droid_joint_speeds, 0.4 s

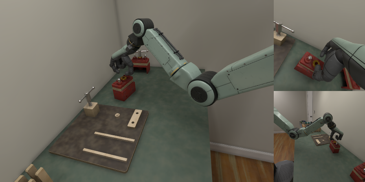R joints 29 41 85 10 -90 -13, 726 -303 950, 2 0 -100, 97 -23 2, 21, tips 23 28 129, 23 84 131, 8 52 83, -13 49 73. Torso joints 567. Base. Camera 398 342 1302, 31 -78 -54, -94 -32 -9

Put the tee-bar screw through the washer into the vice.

[0.00, 0.06, 0.03, 0.00, -0.09, 0.02, 0.81, 0.000, 0.000, 0.000, 0.000, 0.000, 0.000, 0.000, 0.000, 0.009, 0.000, 0.001, 0.009, 0.000, 0.000, 0.000, 0.000]
